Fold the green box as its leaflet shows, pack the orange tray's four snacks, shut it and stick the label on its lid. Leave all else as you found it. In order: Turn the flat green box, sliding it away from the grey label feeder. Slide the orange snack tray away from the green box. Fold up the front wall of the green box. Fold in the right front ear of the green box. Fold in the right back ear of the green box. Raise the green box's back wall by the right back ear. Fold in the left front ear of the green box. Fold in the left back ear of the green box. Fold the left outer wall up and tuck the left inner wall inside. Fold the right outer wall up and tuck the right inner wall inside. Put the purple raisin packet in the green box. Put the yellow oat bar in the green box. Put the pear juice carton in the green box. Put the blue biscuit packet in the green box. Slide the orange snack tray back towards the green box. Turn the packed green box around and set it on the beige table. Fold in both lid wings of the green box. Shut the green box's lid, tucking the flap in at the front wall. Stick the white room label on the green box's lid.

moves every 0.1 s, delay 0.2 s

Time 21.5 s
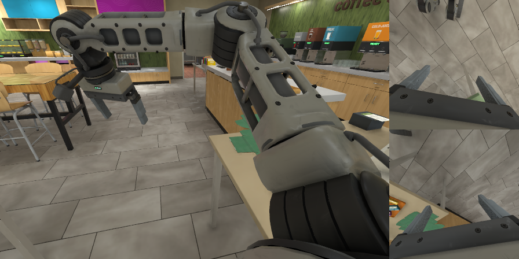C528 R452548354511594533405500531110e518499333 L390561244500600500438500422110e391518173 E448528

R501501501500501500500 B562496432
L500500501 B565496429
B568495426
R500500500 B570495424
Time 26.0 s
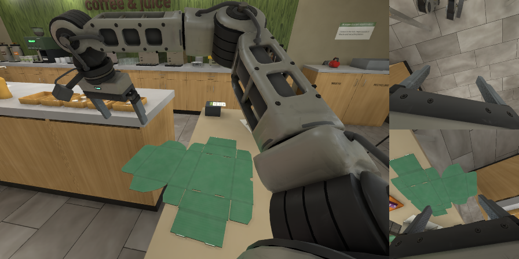C528 R452549354511594533405500531110e519499333 L390562244500600500438500422110e392518172 E448528

B500500433
B501500428
B501500425
B500500422
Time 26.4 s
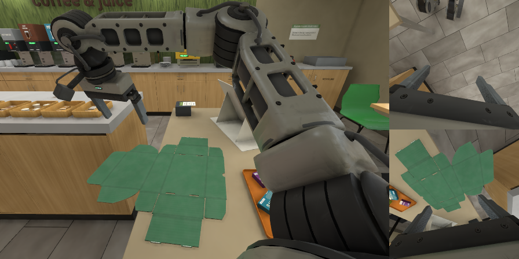C528 R453548354511594533405500531110e519499333 L390562244500600500438500422110e391518173 E448528

B500500420
B500500420
L500500501 B501500421
R500500500 B501500422
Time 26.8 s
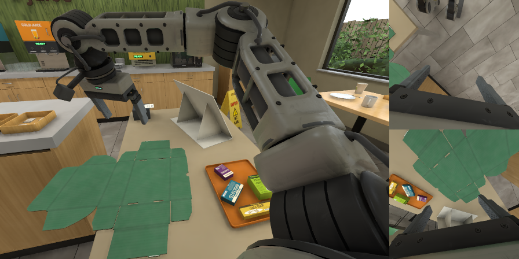C528 R453548354511594533405500531110e519499333 L390562244500600500438500422110e391518173 E448528

L500500500 B500500425
B500500429
B500500435
B501500441
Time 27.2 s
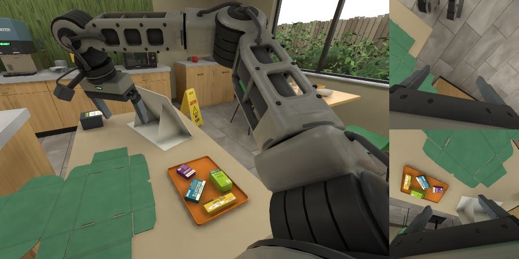C528 R453549354511594533405500531110e519499333 L390562244500600500438500422110e392518173 E448528

B501500448
B500500456
R499500499 L500500499 B500500465
B500500473
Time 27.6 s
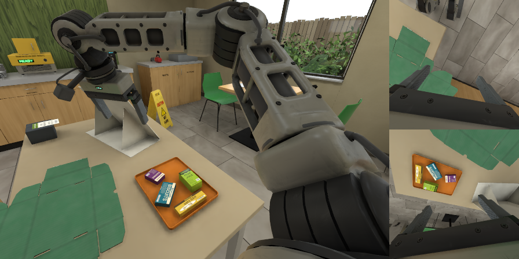C528 R453549354511594533405500531110e519499333 L390562244500600500438500422110e391518173 E448528

L499500499 B500500482
R499500500 L499500499
hold
hold
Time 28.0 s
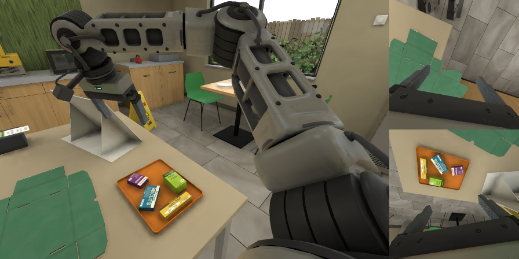C528 R452549354511594533405500531110e519499333 L390562244500600500438500422110e391518173 E448528

hold
R500500500
hold
hold
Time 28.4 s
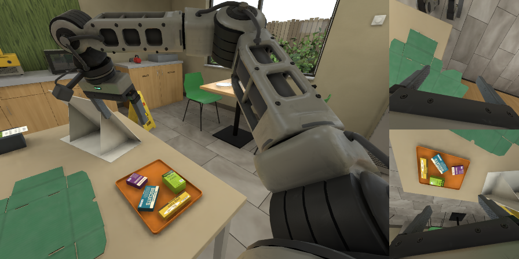C528 R452548354511594533405500531110e518499333 L390562244500600500438500422110e391518173 E448528

hold
E504501
E524505
E555512
E589520
E615527
E629530
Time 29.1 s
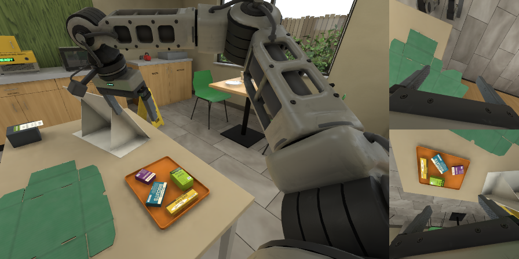C529 R464548358514594532408500540110e528498331 L392561253500600500431500427110e387518182 E453529

E629530
E613526
E584520
E549511
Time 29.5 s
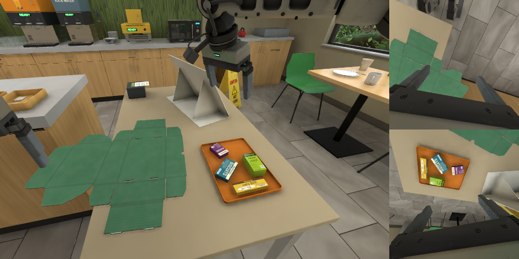C536 R534545359528594521440500580110e576495304 L420558304500600500404500471110e381515245 E483536

hold
hold
hold
hold
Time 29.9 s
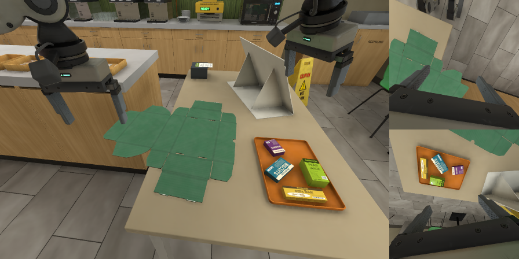C540 R571543344532594512465500594110e595494279 L446557324500600500400500500110e391513278 E500540

hold
hold
R501508502502507502460 L505499532516500500500
R502516504504514504460 L511497564531501500500
R503520504504517505460 L516492575537504500500e510500510
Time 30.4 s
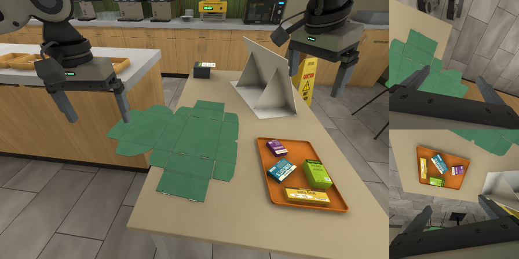C540 R571544343532594512467500594110e596494278 L447557326500600503400500500110e391513279 E500540

R503520504504517505460 L519486574539506500500e509501509
R502519503504517505460 L523477569540509501500e509503509
R502518503504517505460 L527470563540512502500e510504510
R502518502504517505486 L533464552539516503500
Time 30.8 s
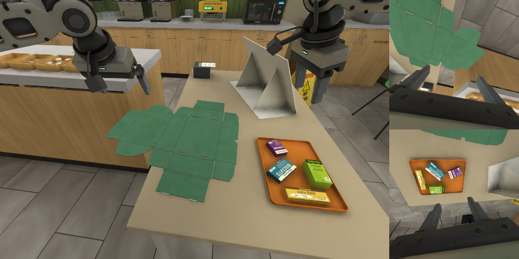C540 R573552345528595510492492599047e597497280 L454552357502584555400498507110e395514283 E500540

R502519502504517505500 L540461540537519504500
R503519502503517505500 L546461527535522505500
R504519502503517504500 L550464516534525507500
R505518501503517504500 L554469505532526509500e509512509
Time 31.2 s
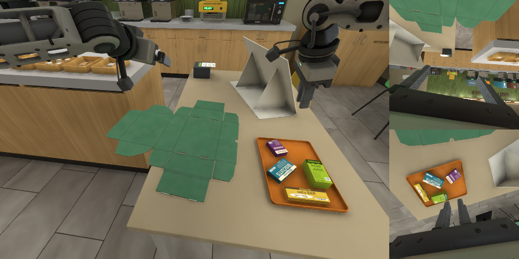C540 R573560346523597509519487597018e599501280 L469537378518543588405484527110e400516288 E500540

R505518500503517504500 L556475495530527511500
R505517501503518505500 L558484483528528513500
R505518501502518505500 L556494475525529516500
R505518500502517504500 L553504469523529518500
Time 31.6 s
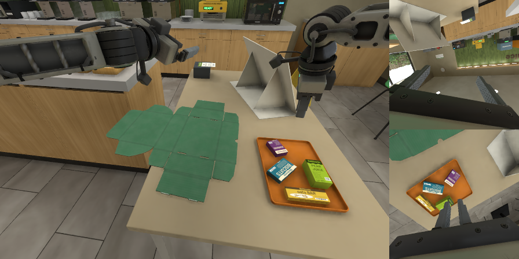C540 R576568346519598507545485588018e601504281 L493524379550507586425454547110e404521292 E500540

R506517499502517504500 L550513465522528520500
R504517499501517504500e506512500 L545525462520527522500
R502517499501517504500e505513501 L540534461519527524500
R499517499501517503500 L531544462518526526500
